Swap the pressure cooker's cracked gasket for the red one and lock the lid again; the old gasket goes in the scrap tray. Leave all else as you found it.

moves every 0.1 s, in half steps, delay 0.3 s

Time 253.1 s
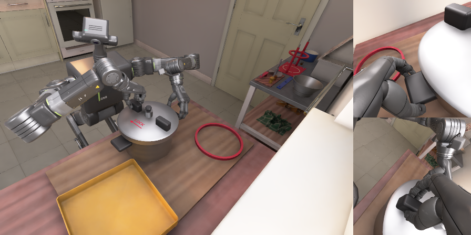C540 R466631419501600500566499575020t513532624i522566625m505567625r490543556l478542551e391619368 L510650433473593473429500570063t516493624i524415625m507415625r490457556l478458551e534629534

L503478507t499508499i500492500m500493500r500501502l501502502
L508458510500502500500t499511500i499488500m499488500r500502506l500501503
L511432512499512497500t499507500m499491500r500501505l501502506
L510416511500522493500t500493501i500504500m500504500r500501507l501501507
L504412508501532491500t500487501i500511500m500511500r500501505e495468497
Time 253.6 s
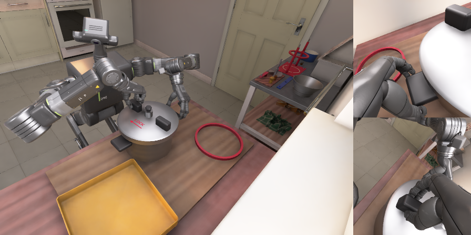C540 R466631419500600500566499575020t513531624i522566625m505567625r490543556l478542551e391618367 L511649434474593473429500570072t516497624i524410626m507410626r490457557l478459551e534628534

L501418503500536488500t500488500i500511500m500511500
L498426499500540488500t500490500i500510500m500511500
Rt507538481 L496434495500540488500t500491500i500511500m500510500
L493442488500540488500t500497500i500504500m500505500
L492450483500538488500t500498500i500504500m500504500
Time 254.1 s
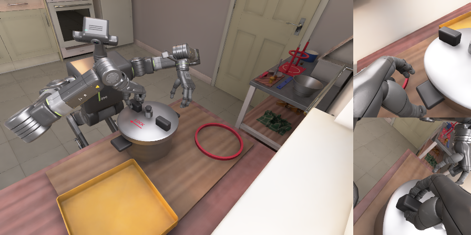C540 R466631419500600500566500575020t513531624i522566625m505567625r490543556l478542551e391618368 L513631436474594478443503582066t515494625i524412626m506412626r490460566l479461560e533622534

L489458473500538488500t500498500
L485466464500540488500t500497500
L482476455500540488500t500492499i500505499m500505499r500500499l500500499
L479484448500540488500t500499500i500501500m500500499r500500501l500501500
L478492442500538488500m500499500
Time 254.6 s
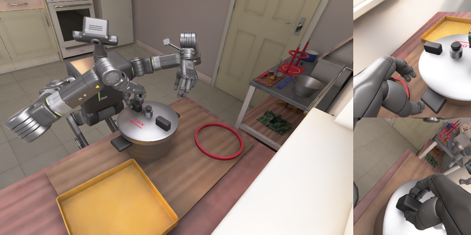C540 R466631419500600500566500575020t513531624i522566625m505567625r490543556l478542551e391618368 L512618433477596487473507596049t515486625i524421626m506422626r490460566l479461560e533618526

L476496439500538488500i500498500r500500501e481488427
L477498437500538488500t500501500e479488426
L475498436499540487500e474488423
L475496436499540487500l500499500
L477500437500538488500
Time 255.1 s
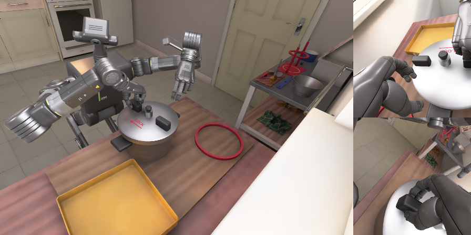C540 R466631419500600500566500575020t513531624i522566625m505567625r490543556l478542551e391618368 L508615421483598495506507600046t515484625i524423626m506423625r490460567l479461560e530615509

L477500437500538488500
L477498437500538488500
L477496440499538490500
L479496445499536490500
L482498457498528492500
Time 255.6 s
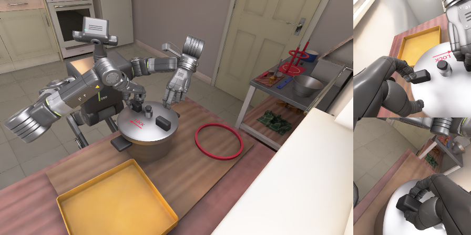C540 R466631419500600500566500575020t513531624i522566625m505567625r490543556l478542551e391618368 L504615405492600499539504592046t515484625i524422625m506423625r490460567l479461560e523612490

L486498470500518493500
Rt508537481 L494498487499510494500
L498498496499504497500
hold
hold
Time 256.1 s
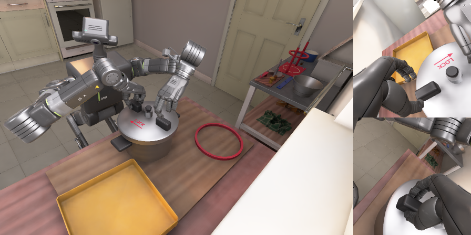C540 R466631419501600500566499575020t513531624i522566625m505567625r490543556l478542551e391618368 L500615393499600501561500579046t515484625i524422625m506423625r490460567l479461560e510608474

L498498503
hold
hold
L498516503
L499536504500498500500
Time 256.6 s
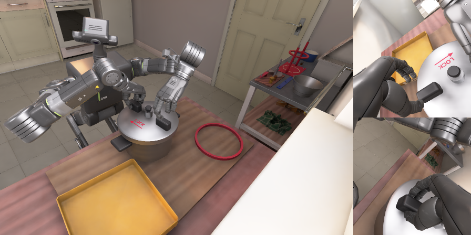C540 R466631419500600500566499575020t513531624i522566625m505567625r490543556l478542551e391618368 L500615392500600500563500578046t515484625i524422625m506423625r490460567l479461560e508608473

L501556506e536538519
L499562504500496500500t500497500i500503500m500503500
L499558504t500495500i500505500m500505500
L499546504t500495500i500505500m500505500
L498526503t500495500i500505500m500505500
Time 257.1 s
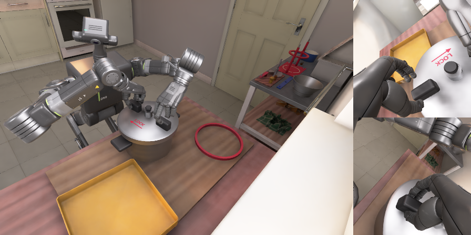C540 R466631419500600500566500575020t513531624i522566625m505567625r490543556l478542551e391618368 L500623393500600501562500578046t515484625i524423625m506423626r490460567l479461560e513612475

Rt509538481 Lt500495500i500505500m500505500
Lt500495500i500505500m500505500
Lt500495500i500505500m500506500
L499498502t500495500i500505500m500506500
Lt500495500i500501500m500500499
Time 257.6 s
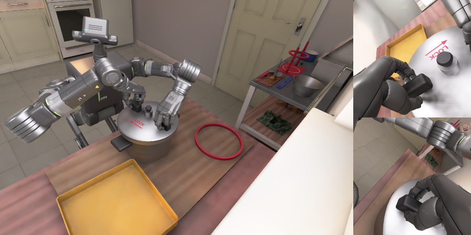C540 R466631419500600500566500575020t513531624i522565625m505566625r490543556l478542551e391618368 L500631393500600501561500579030t515476625i524431625m506431626r490460567l479461560e517619478

Lt500492498i499503499m500504498r500500499
R499494502 L501494503t502476492i498511497m499512495r500500497l500500498
R499478502 L499478502t504462482i497520493m499520491
R499460502 L499460502t505459479i497522492m499523490r500500497l501500497
R497446501 L498446503t505459479i497523491m499523489r500500497
R498448503 L498448506r500500497l501499498
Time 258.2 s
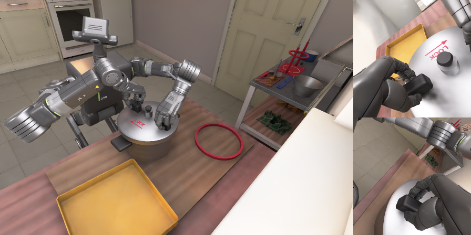C540 R466631419500600500566500576020t513531624i522565625m505566625r490543556l478542551e391618368 L500631393500600501561499579022t515471625i523434625m506434625r490460565l479461559e517619478

R498466503 L497464505r500500497l500500498
Lr500500497l500500498
L501496503
Lr500499497l500499498
R501496503 L499496504
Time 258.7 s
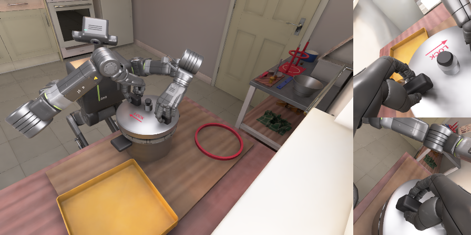C540 R465621419501600500565499576020t514531624i522565625m505566625r490543556l478542551e393614369 L500622393500600500561500579020t516470624i523435625m509435625r490460561l479460555e514613476

R503496514 L502496516500498500500
R509494530499498502500 L511496534500496500500r499499499l500499498
R523496553497496501500e533482515 L526496562499494502500e546508554
R535496578498494499500e551476524 L542494590499492502500
R542496597500492500500e563474532 L550494609499492502500m496524489r500499499
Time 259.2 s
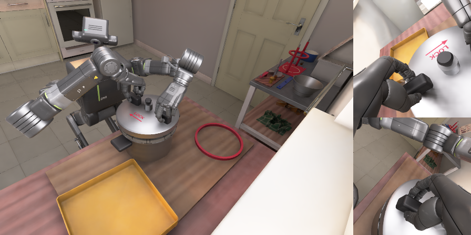C540 R466621419500600500566499576020t514531624i522565625m505566625r490543556l478542551e393614370 L500622393500600501561499579020t516470624i523435625m509435625r490459557l479459553e514613476

R543494605500490500500e570472539 L552494618500492500500
R543494605500492500500 L551496619500490500500
R543492605500492500500 L551494619500490500500
R543494605500492500500t510539481 L551494619502490501500
R545496603501490498500 L550496617502490501500e522518601
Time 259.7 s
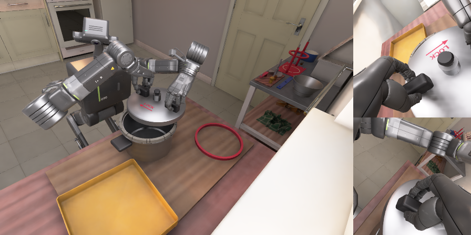C540 R473621437500600500560501580020t514531624i522565625m505566625r490543556l478542551e405608376 L509622413500600500556501583020t517470624i523435625m511435625r490458556l478458551e526617495

R545496603501492498500 L550496617502490501500e515514601
R543494602501492498500 L549494616500490500500
R544500601498492499500e558476576 L550500614500490500500i498522492m495524488r500499500
R546512597498492499500e550472581 L552512611503490499500
R546536580500494500500e530468567 L552536589503492499500
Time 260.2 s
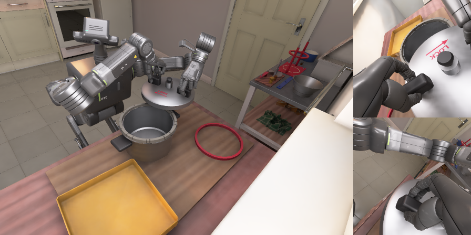C540 R484621462499600500553500585020t514531624i522565625m505566625r490543556l478542551e423603390 L522621441499600499548501588020t517470624i523435625m510435625r490458556l478458551e534622520

R544566553501496498500e524488544 L549566556t507458478i497520492m504520491
R541592522e522516517 L545592522m505518492
R536606500e527542499 L539608499500498500500
R527610484e522550485 L529608485t505457478m502520490
R515608477e514552475 L516606479
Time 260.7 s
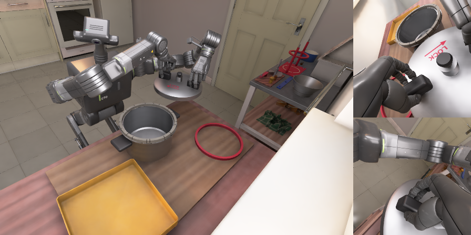C540 R495628483499600499547502588020t513530624i522565625m505566625r490543556l478542551e434597406 L535628465499600500542501591020t515472624i524437625m501437625r490457556l478458551e533629542

R501600472e506552468 L500596474
R489584466e497542465 L488582468t503458478m497522488
R485564468e492528468 L483562472
R488546478e493520481 L486544481
R495526489e500512493 L491526492
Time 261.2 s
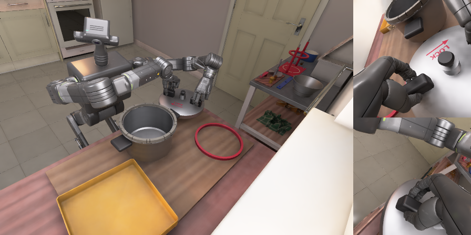C540 R502654480500600499547501588020t514530624i522565625m505566625r490543556l478542551e438609402 L541655462499600500541501591020t517471624i525436625m509436626r490457556l478458551e532640548

R498508496e501506498
R497502498t505521493i499488496m500488495e500500500 L493502503t500477492i497510497m496512495
Rt499500500i500500501m500500501 Lt500501500i500501500m500501500
Rt500499500i500501500m500501500 Lt500501500i500499500m501500500
Rt500499500i500502500m500502500 Lt500501500i500499500m501499500
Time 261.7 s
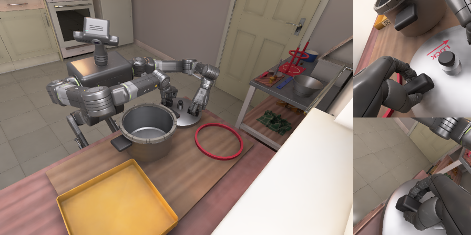C540 R500665476500600499547501588020t514530624i523565625m505566625r490543556l478542551e437614398 L540665458499600499541501591020t518471624i526436625m511436625r490457556l478458551e532643549

R499498497500500500500t501499499i500502499m500502499 Lt500501500i500498500m501498500
Rt500498500i499503500m500502500 Lt500502500i500497500m501498500
Rt501490500i500508500m500508500r500498504l500499501 Lt499508500i500492500m500492500r500501502l500500502
Rt501490500i500508500m500509500r500499503l501498505 Lt499510500i499490500m497490500r500502506l500501503
Rt501493500i501505500m501505500r500498507l500499504 Lt498507500i498494500m497493500r500501505l501503504
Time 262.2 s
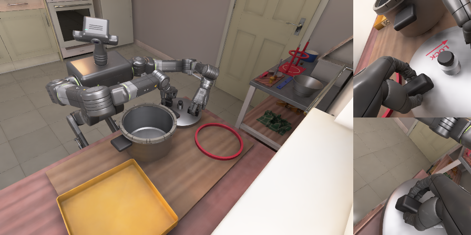C540 R500665476500600499547501588026t514527624i523568626m505569625r490543556l478542551e437613398 L539666459499600499541501591025t517474625i526433626m511434626r490457556l478458551e532643549

Rr500499504l500499503 Lt499502500m497497500r500501503l501502505
Rr500500503l500500502 L498496499r500500502l500500503
Rm500499500r500500502 Lm498500500r500500502l500500503
Rr500500502l501500502 Lr500500502
Rr500500502 Lt499500500r500500502
